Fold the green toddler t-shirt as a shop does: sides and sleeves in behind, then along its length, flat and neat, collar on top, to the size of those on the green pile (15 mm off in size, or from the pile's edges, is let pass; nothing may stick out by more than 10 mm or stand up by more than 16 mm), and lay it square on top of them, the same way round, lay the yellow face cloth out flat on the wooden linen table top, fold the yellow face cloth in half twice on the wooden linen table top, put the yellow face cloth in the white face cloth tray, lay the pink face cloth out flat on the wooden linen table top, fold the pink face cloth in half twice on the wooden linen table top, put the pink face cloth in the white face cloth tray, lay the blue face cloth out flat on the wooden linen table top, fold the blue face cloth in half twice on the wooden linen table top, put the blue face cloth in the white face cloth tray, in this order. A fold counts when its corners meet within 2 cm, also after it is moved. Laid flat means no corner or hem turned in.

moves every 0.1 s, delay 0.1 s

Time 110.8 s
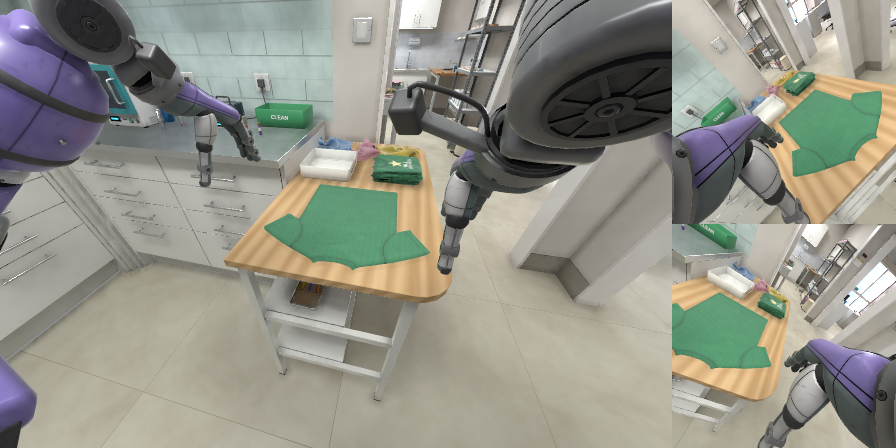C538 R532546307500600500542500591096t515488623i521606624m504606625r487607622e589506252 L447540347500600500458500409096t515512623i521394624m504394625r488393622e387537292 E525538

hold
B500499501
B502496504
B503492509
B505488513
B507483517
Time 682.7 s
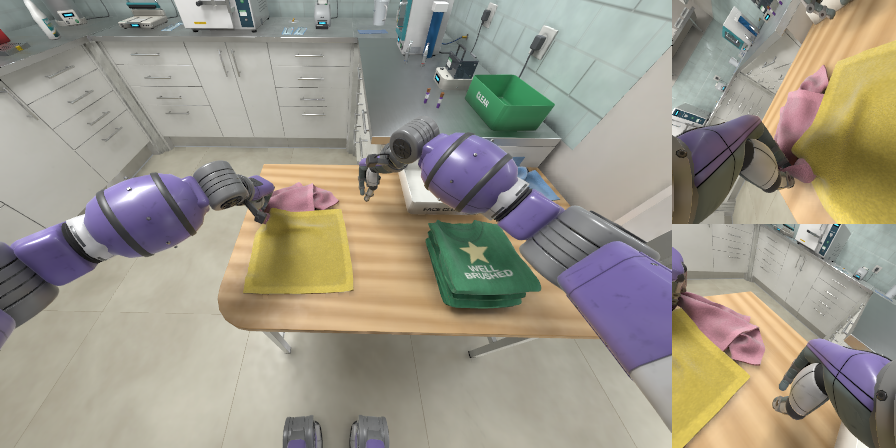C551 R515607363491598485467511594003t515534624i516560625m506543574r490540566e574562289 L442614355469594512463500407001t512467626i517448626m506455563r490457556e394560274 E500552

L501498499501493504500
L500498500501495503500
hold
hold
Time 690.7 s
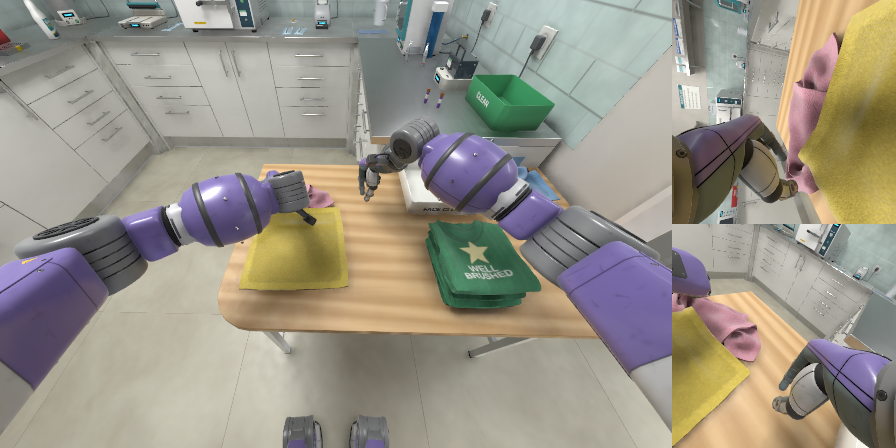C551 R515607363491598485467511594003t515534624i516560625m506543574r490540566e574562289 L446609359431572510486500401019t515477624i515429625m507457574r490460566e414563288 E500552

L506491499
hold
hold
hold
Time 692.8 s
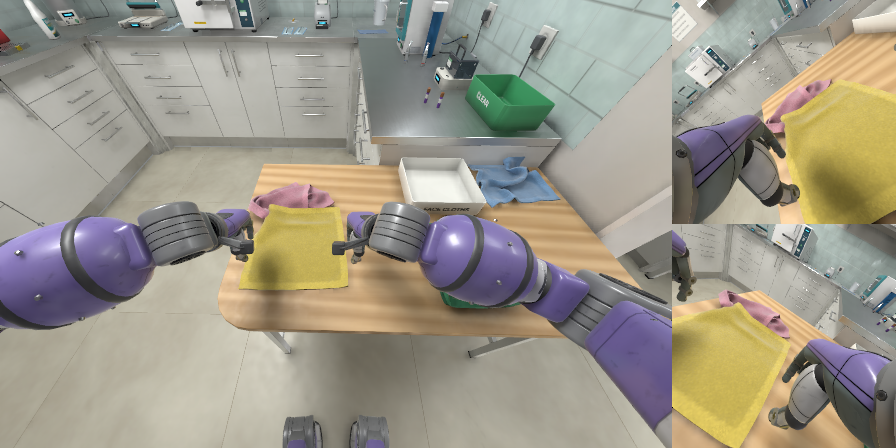C551 R503610318489599498489501599026t515518624i515576625m506543574r490540566e582577271 L442608317500600501502501400027t515482624i515424625m507457574r490460566e377555250 E500552

R492506483501502499500 L494511477500498491500
R495504490 L496507486500499495500
hold
hold
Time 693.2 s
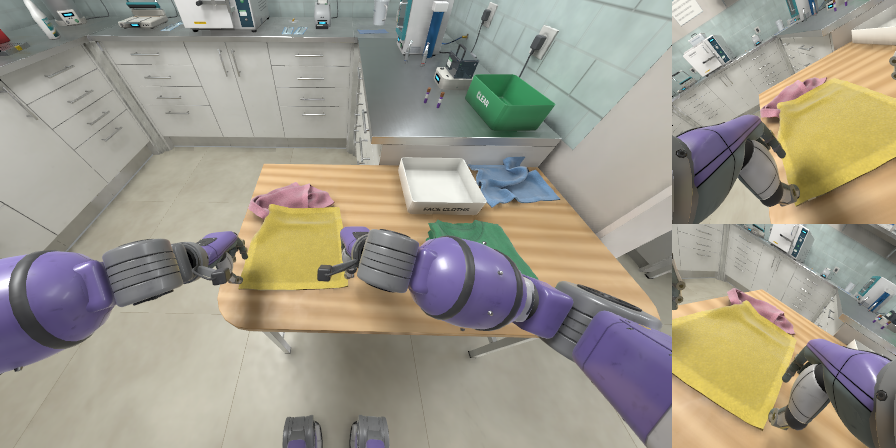C551 R500612312490599500491499600027t515518624i515576625m506543574r490540566e580579270 L441612309511599501504500400027t515482624i515424625m507457574r490460566e374551244 E500552

hold
R499499508
R497497515500499500500e497493509
R496496522500498499500
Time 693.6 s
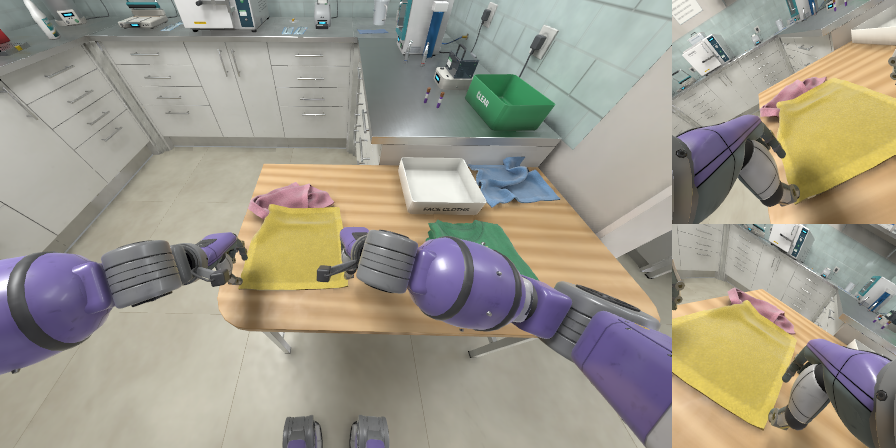C551 R500612313490599499491500600027t515518624i515576625m506543574r490540566e579579271 L441612309510599501504500400027t515482624i515424625m507457574r490460566e374551244 E500552

R496496524500498499500
R495497527500498499500
R495497529500497499500
R494497532500497499500
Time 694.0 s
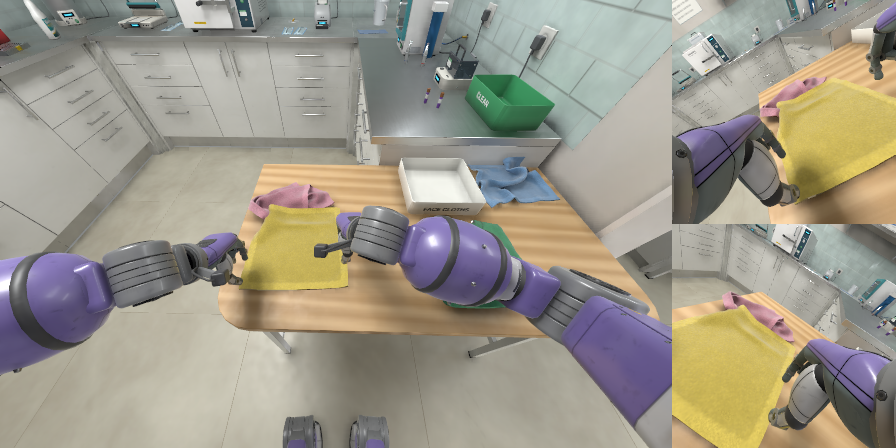C551 R498611323491600499489500599027t515518624i515576625m506543574r490540566e577577276 L441612309510599500504500400027t515482624i515424625m507457574r490460566e374551244 E500552

R493497534501497499500
R492497536501497499500
R491498536500497498500e484489518
R491499536500497498500e483488518
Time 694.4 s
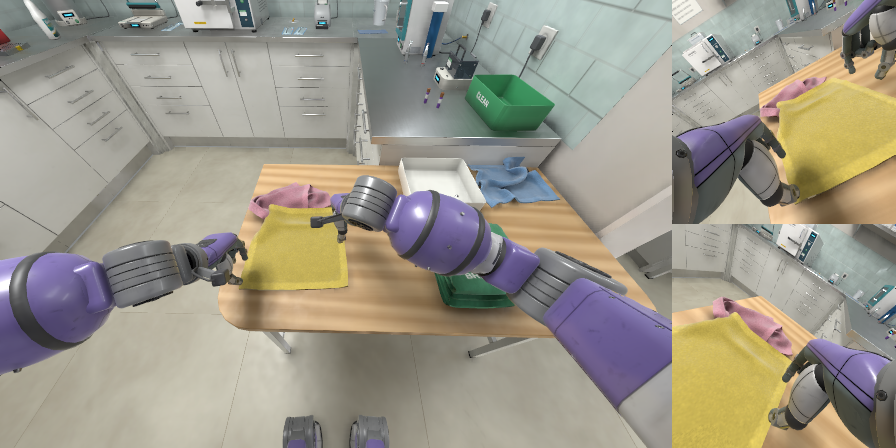C551 R495610336493600499484500599027t515518624i515576625m506543574r490540566e571574282 L441612309510599500504500400027t515482624i515424625m507457574r490460566e374551244 E500552

R490499537501497499500e481489516
R490499537501497499500
R490499537501497499500
R489500538501497498500
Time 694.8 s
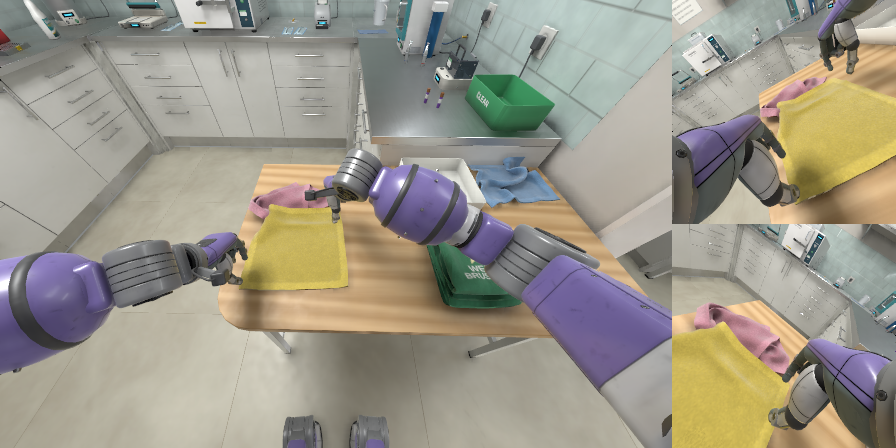C551 R492609351495600498480501598027t515518624i515576625m506543574r490540566e563569289 L441612310510599501504500400027t515482624i515424625m507457574r490460566e374551244 E500552

R488502537501496498500
R486504539501496499500
R486507538501496499500
R488509533501496498500
